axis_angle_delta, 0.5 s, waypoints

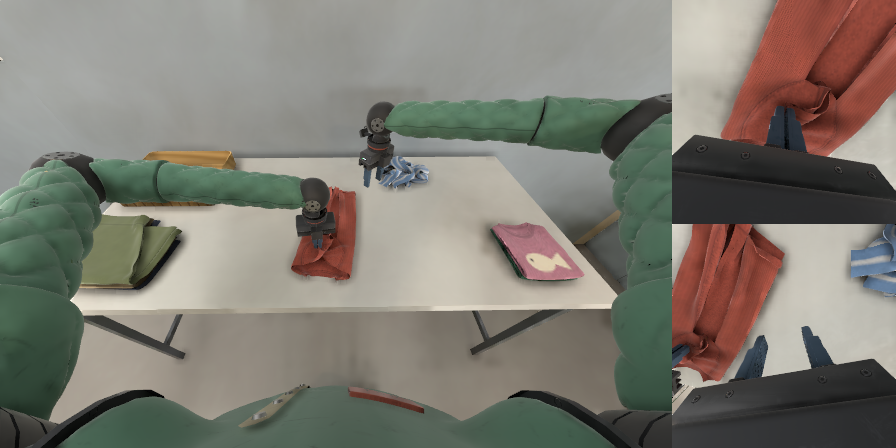R 774 -127 941, 0 0 -100, 65 -76 0, 49. L 578 60 835, 0 0 -100, 14 -99 0, 2. Base. Head 0 48. Camera 143 0 1423, 66 0 -75, 0 -100 0

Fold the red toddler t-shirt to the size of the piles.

right position: 0.0 0.1 0.0; gripper: 4.9
left position: -0.2 -0.2 0.8; rotation: 0.89 0.15 0.43 1.1; gripper: 0.0
base: 0.0 0.0 0.0
head: 0.0 -0.1
